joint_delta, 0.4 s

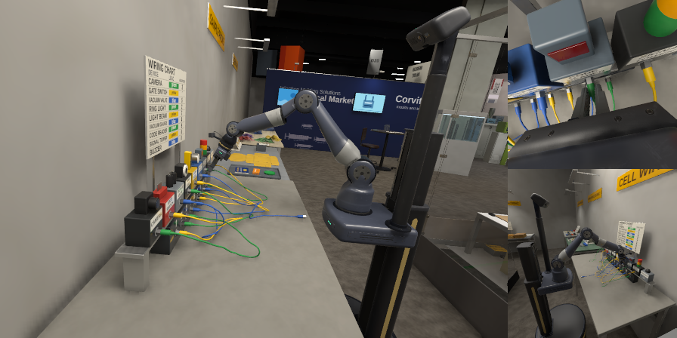R joints 13 50 62 9 41 -20, 710 -130 144, 47 0 -88, 1 -100 1, 12. Torso joints 530. Base. Camera 505 1039 474, 0 -97 -26, -100 -2 9

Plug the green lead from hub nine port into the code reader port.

R500497504500499500512 B501500500
